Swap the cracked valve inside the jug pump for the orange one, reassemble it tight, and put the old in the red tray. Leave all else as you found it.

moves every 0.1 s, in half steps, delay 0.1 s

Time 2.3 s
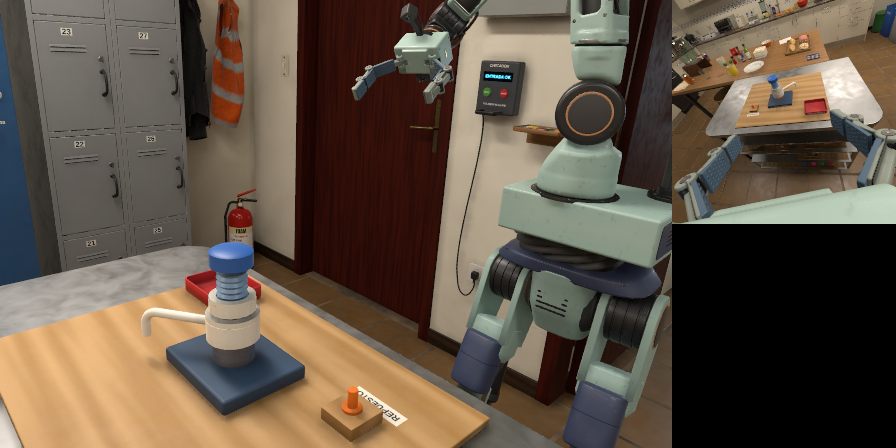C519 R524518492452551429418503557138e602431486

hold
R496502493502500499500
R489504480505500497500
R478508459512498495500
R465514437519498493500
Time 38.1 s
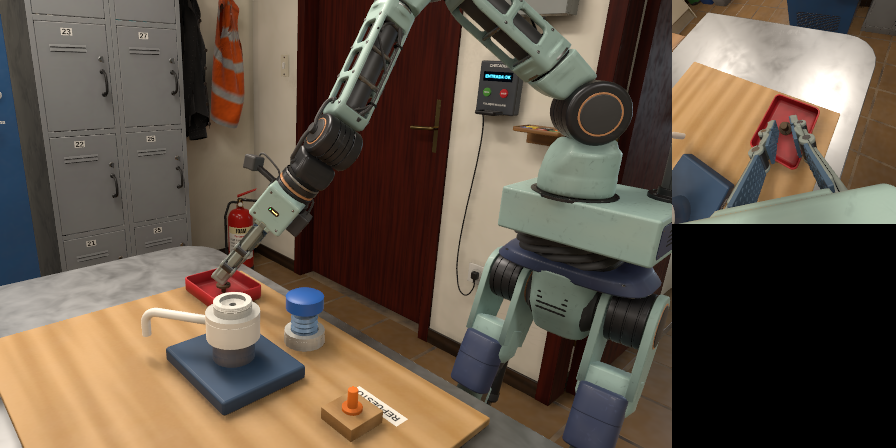C519 R456587448439578510517500599028e539465481

hold
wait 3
R500486500
R503466497500498500500
R515444481500494500500e532462503
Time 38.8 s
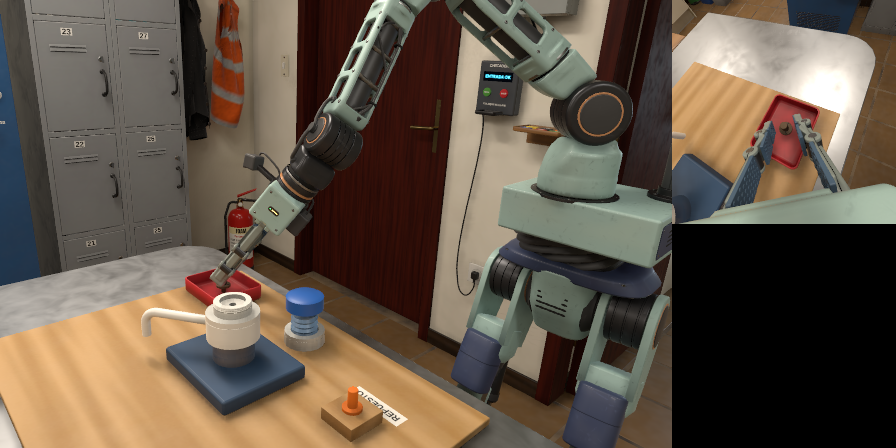C519 R456585448439578510517500599034e541462481

R531432463500490500512
R544432446500488500500
R552440431500488500500
R558460425501482498500
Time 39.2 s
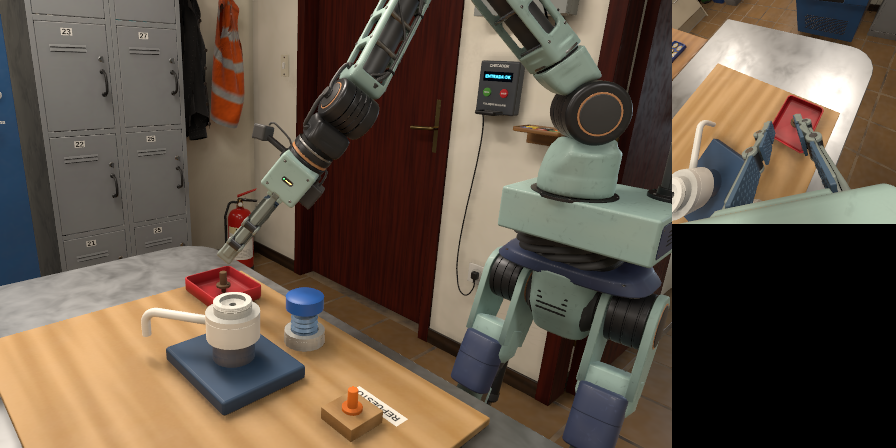C519 R462572441438578506510500599040e548454480

R564478418501476498500e529478485
R566492416501476498500e519486482
R567498415501478498500e513490476
R567500413501480498500e509494474
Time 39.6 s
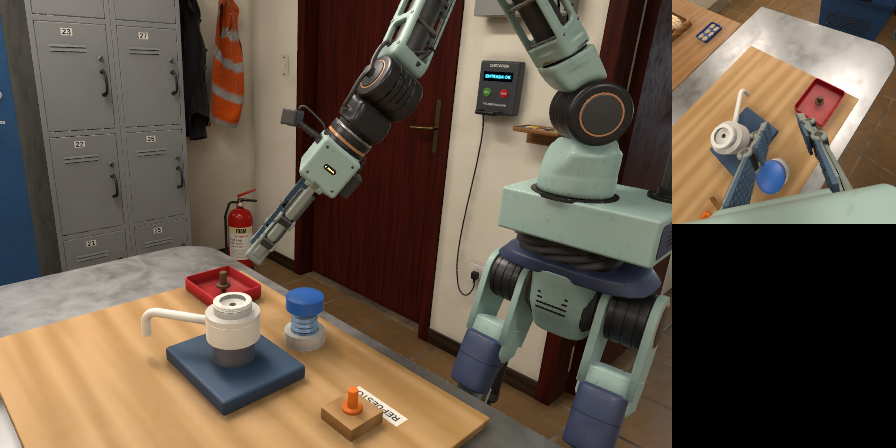C519 R475566424438579497495500600046e555449475

R567500413500480500500e507496473
R567500415500480500500
R567502415499480498500
R564506418499476498500
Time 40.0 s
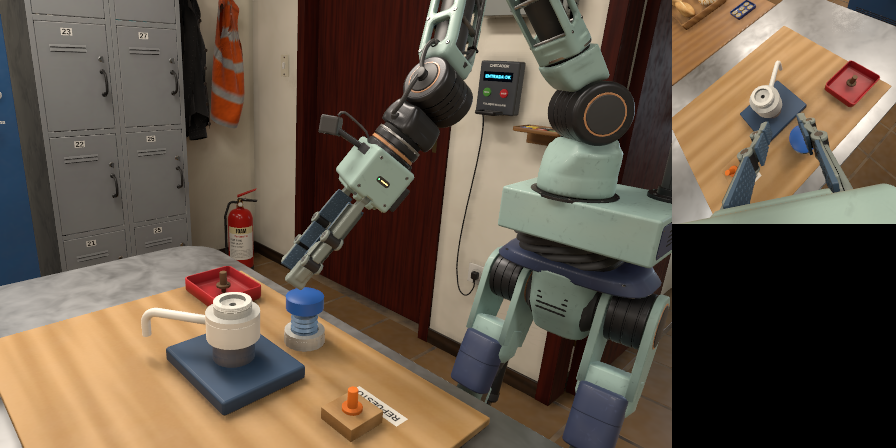C519 R490566404440579488480499598046e557448469

R561512421501476498500
R557522428501482498500e482520468
R551532433500486500500e474528466
R544542444498490499500e471534461
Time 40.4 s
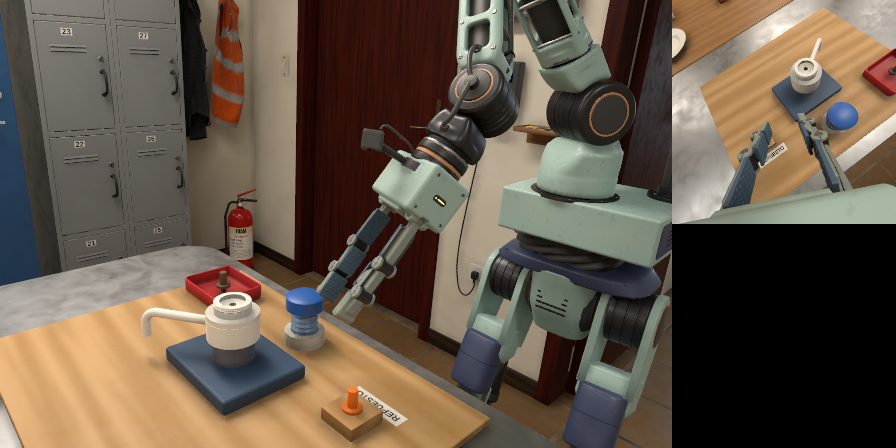C519 R504569387443580479465500594046e556450461

R541546449498490499500e472536459
R529540460500492500500
R519528474501494498500
R509514488
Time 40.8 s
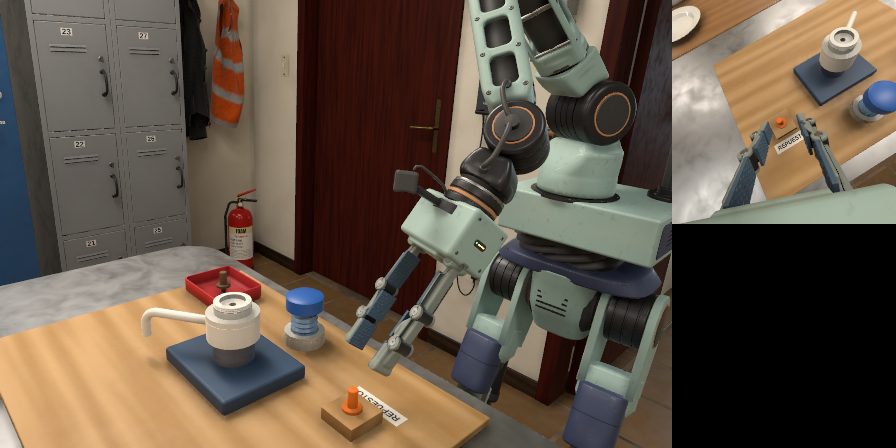C519 R512578376445580475458500591046e550457453

hold
R499500502
hold
hold
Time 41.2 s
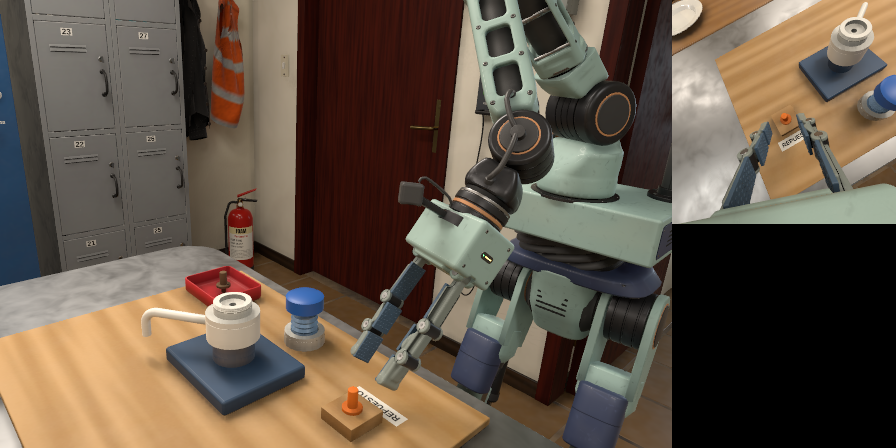C519 R514580374446580474457500590046e549459451

hold
R491510495500498500484
R483520493
R479526492
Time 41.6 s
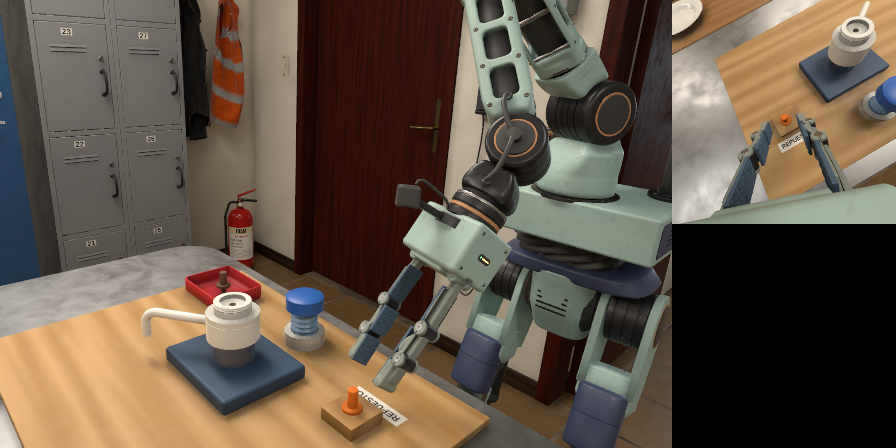C519 R512581374446580474456500590041e549459451

R479526492500502500490
R484522491
R489516495
R495508496
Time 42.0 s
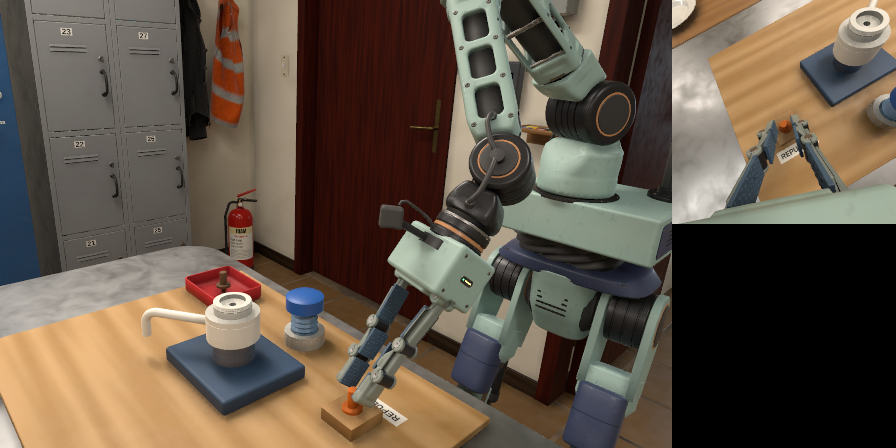C519 R508587372446580474457500590026e545464449

hold
hold
R500500500499498502480
hold
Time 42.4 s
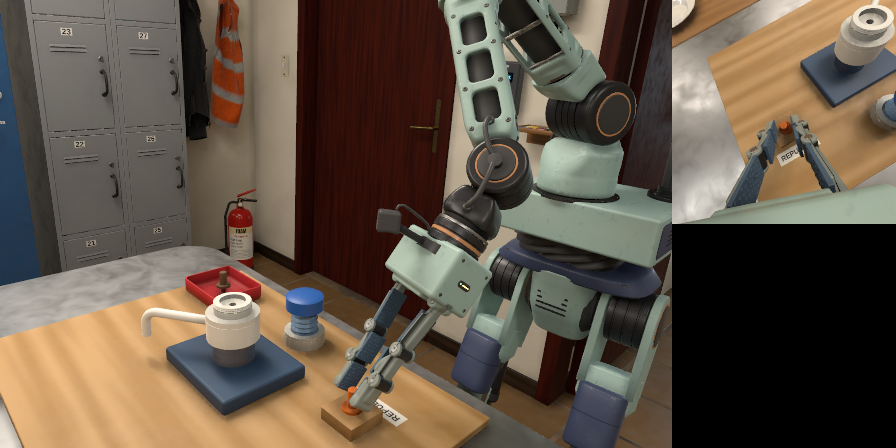C519 R508587372446580474457500590026e545465448

R499500502500500500500
hold
hold
hold
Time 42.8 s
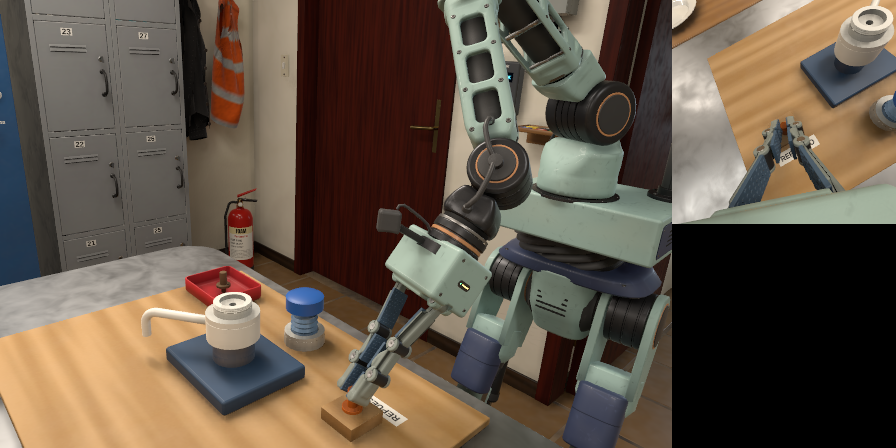C519 R508587372446580474456500590010e545465449

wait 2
R501486498
R498470499
R495452505500502500500e519470520
R487434509500506500500e526462528
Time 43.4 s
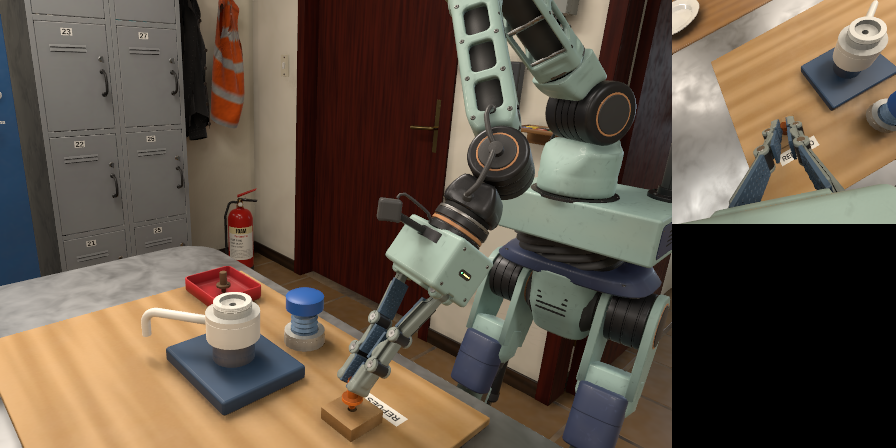C519 R508583372446580474457500590010e546463450

R475416516500508500500
R464408519500510500500
R444416530500512500500
R428434543500514500500
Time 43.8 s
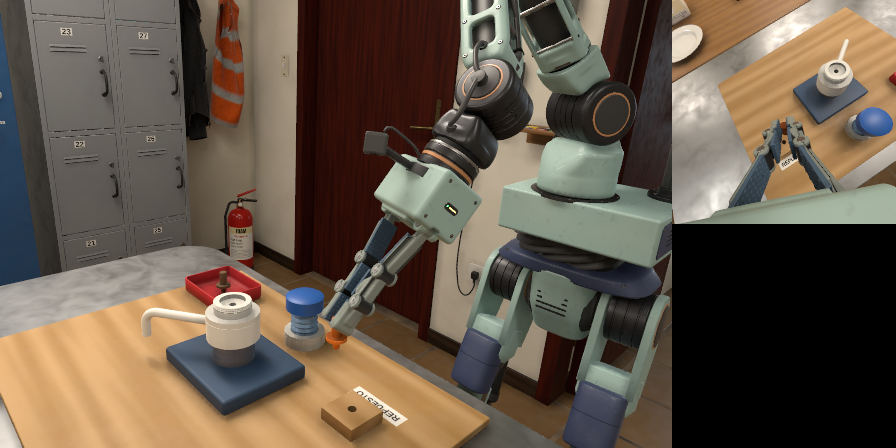C519 R500562377444580478464500593011e555451459

R416460550500516500500e494496536
R409480554500518500500e479510530
R409494554500518500500e476514520
R418500550499514502500e477516517
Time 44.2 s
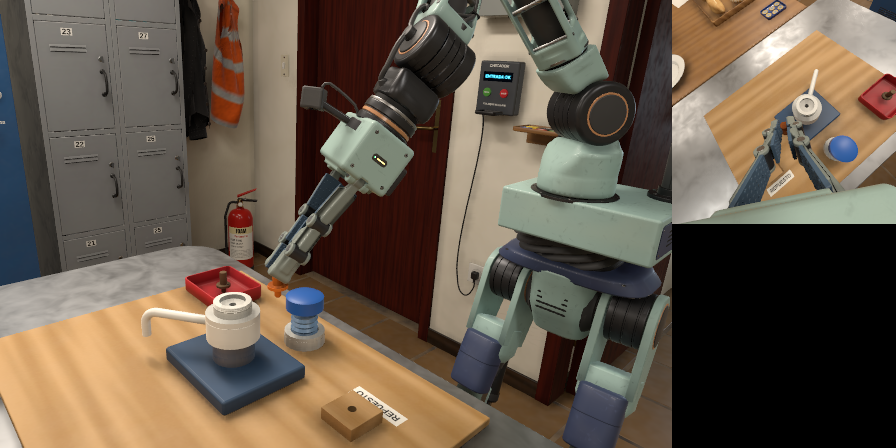C519 R483557387443580484474500597011e554451464

R440510538499510502500
R460518524499508502500
R478522511
R493524504
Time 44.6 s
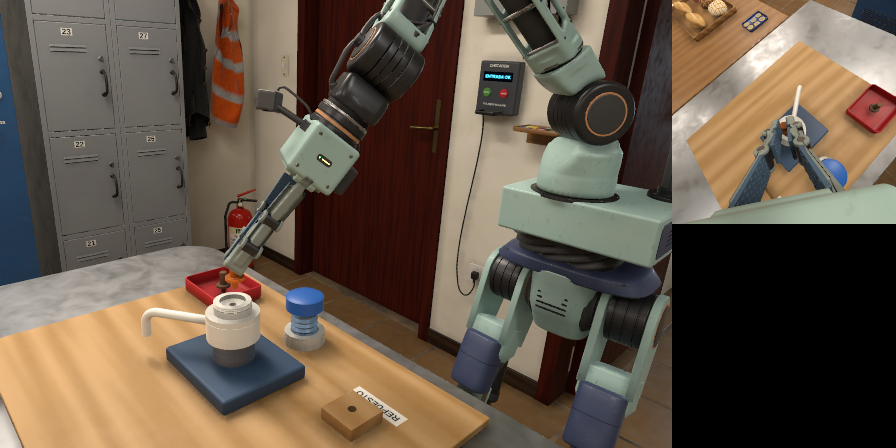C519 R471559395441580489482500598011e549455467

R498516501
hold
hold
hold
R502508501
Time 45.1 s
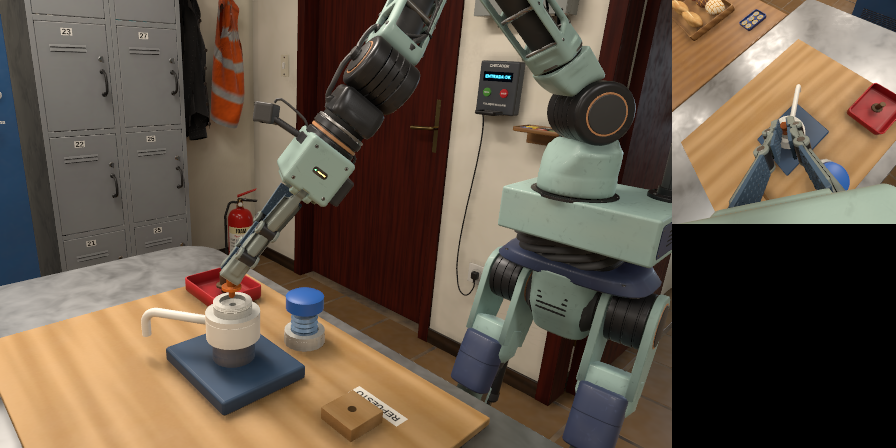C519 R470562395441580489482500598011e547456466

R502516501
R500518500
R500516500
R500516500
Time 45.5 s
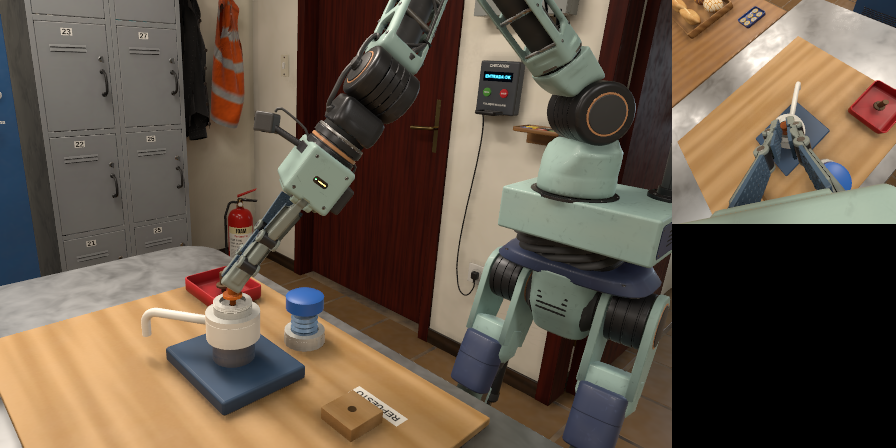C519 R471565395441580489482500598011e547457465

R502516501
R500516500
R500516500
R500512500
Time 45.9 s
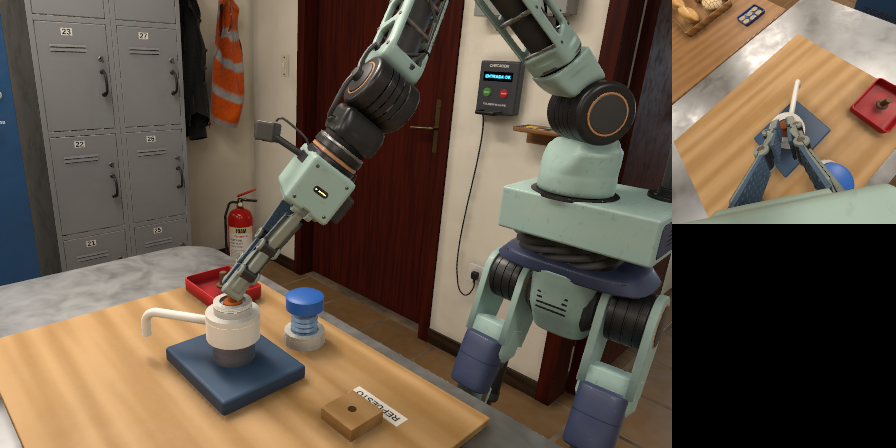C519 R471568395440579489482500598011e546458464

hold
hold
R500506500
R500502500501500498521
hold
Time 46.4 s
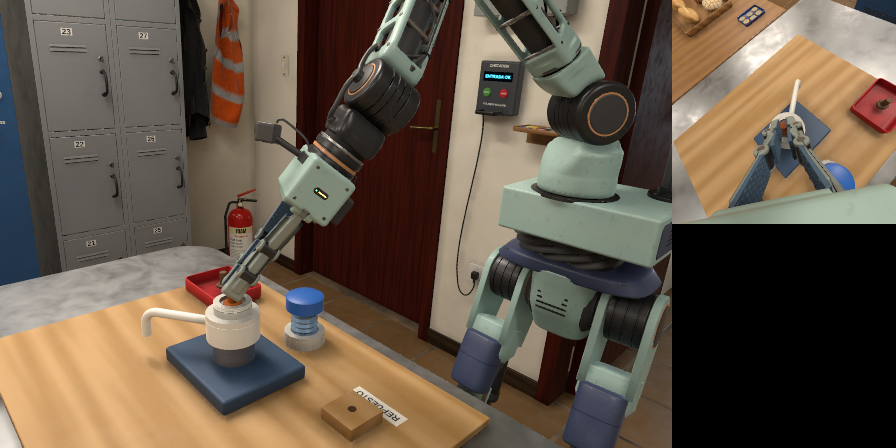C519 R471568395440579489482500598011e546458464

hold
hold
hold
hold
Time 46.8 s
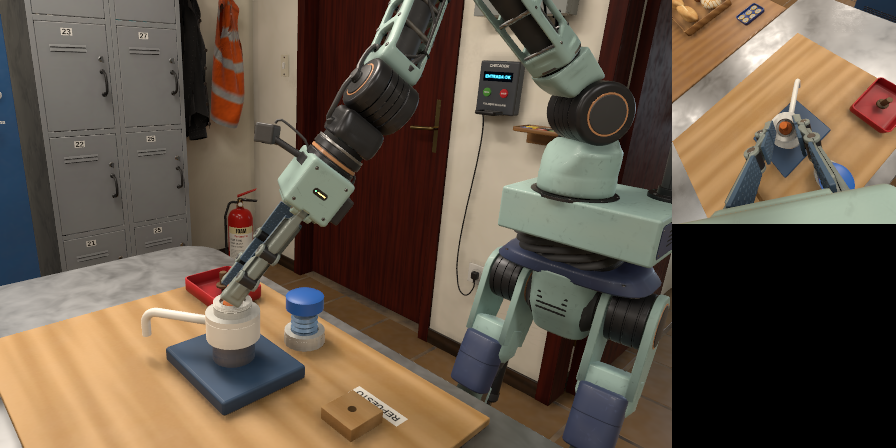C519 R471568395441580489482500598032e546459464

R502498501
R508488500501500496500
R515476504502500494500
R524468513503500488500
R532470521505498483540e511484536
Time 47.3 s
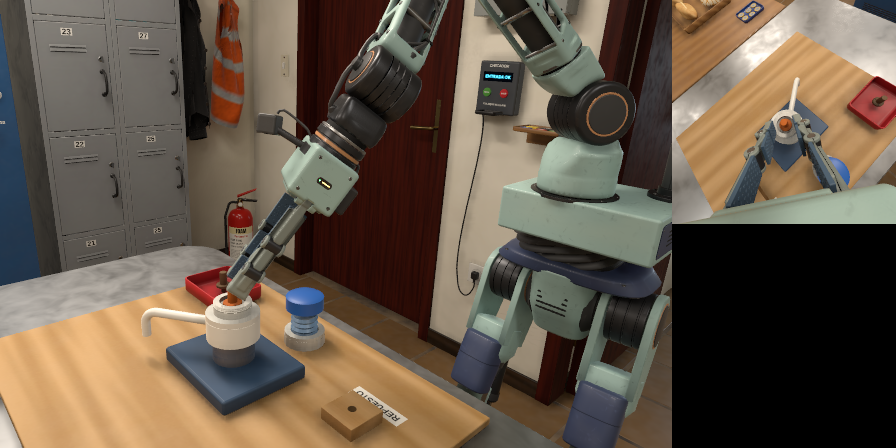C519 R474564396445583490482500598032e548456467

R534484528505498474540e499496543
R532500536506498469540e487510542
R533510538508498465536e478518542
R536514543508498465500e475524539
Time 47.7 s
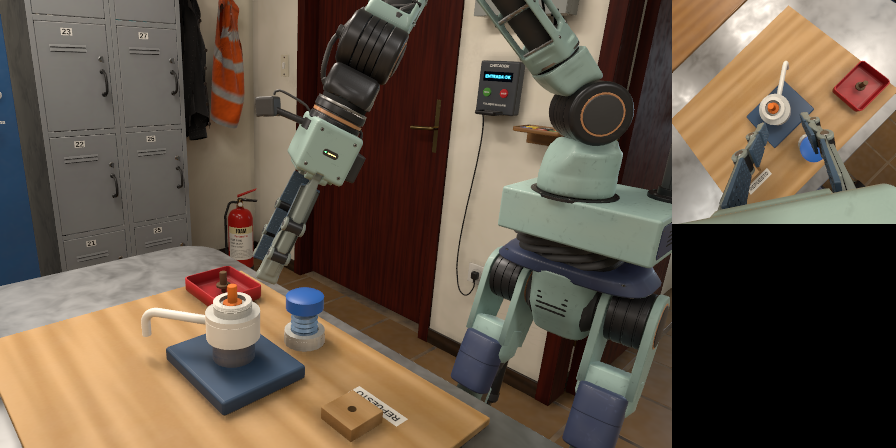C519 R480562402461592492480500598064e547456473

R535514540508498465500
R531514538508498465500
R528522533507496467500
R522530525505498472500
